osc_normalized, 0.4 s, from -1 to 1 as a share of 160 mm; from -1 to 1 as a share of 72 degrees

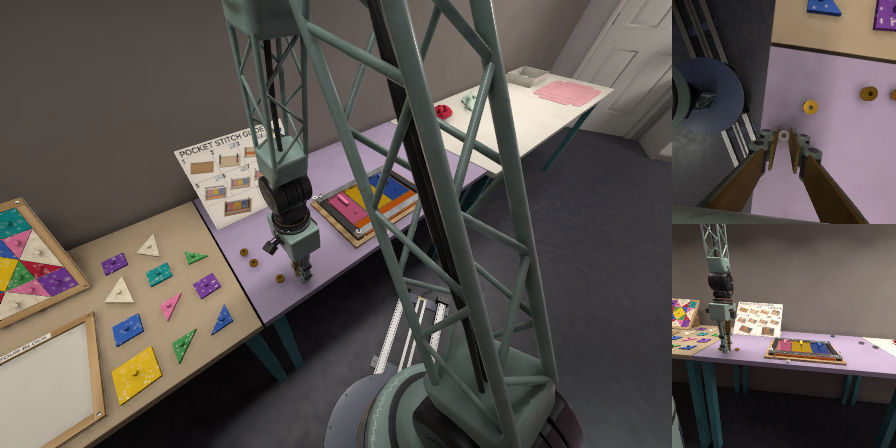R 470 203 38, 0 0 -100, 91 42 0, 20. Base. Head -13 48. Camera 58 192 705, 66 -15 -74, -23 -97 0

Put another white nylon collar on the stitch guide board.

[0.177, -0.352, 0.313, 0.000, 0.000, 0.000, 1.00, 0.000, 0.000, 0.000, 0.000, 0.000]
